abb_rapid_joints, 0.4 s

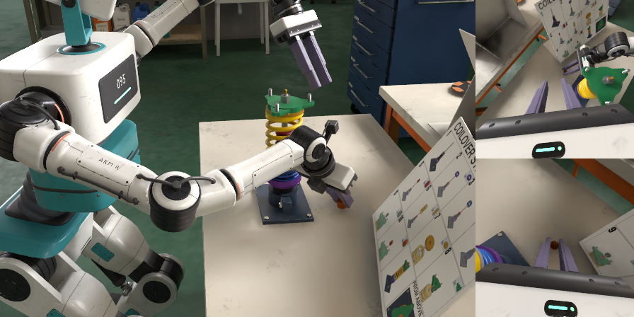R joints 70 12 -68 64 -109 59 -10, 650 49 30, 35 50 -79, 82 -57 0, 21. L joints 130 43 -111 91 -69 64 13, 580 163 283, 46 -30 -84, -54 -84 0, 35. Torso joints 203. Base. Camera 574 -985 670, -15 87 -46, 99 16 -2
T_ROB_R: MoveAbsJ [70.0,11.9,-68.0,63.8,-109.3,58.9,-9.6], vmax, fine, tool0;
T_ROB_R: g_MoveTo 20.7;
T_ROB_L: MoveAbsJ [129.6,42.7,-110.9,91.4,-68.7,64.4,13.3], vmax, fine, tool0;
T_ROB_L: g_MoveTo 35.1;
Set_torso [203.0];
Set_base [0.0,0.0,0.0];

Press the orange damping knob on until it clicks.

T_ROB_R: MoveAbsJ [76.8,18.5,-65.1,75.3,-107.4,68.1,-0.7], vmax, fine, tool0;
T_ROB_R: g_MoveTo 12.6;
